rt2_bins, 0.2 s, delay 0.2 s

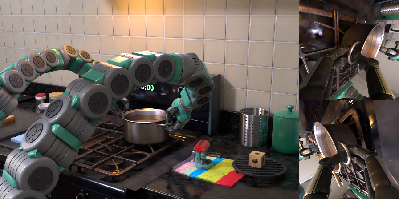R 762 -115 120, 17 69 -71, -17 -69 -71, 0, tips 0 -4 144, 12 1 144, -12 0 145. L 767 130 120, 13 -69 -71, 13 -70 70, 0, tips 0 4 144, 12 -1 145, -12 -1 145. Camera -330 -1031 582, 71 66 -24, 68 -74 -2

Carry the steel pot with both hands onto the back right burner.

0 128 128 128 128 128 128 208 128 126 128 128 129 128 128 129 128 128 128 128 128 128 128 206 128 132 128 128 125 128 128 125 128
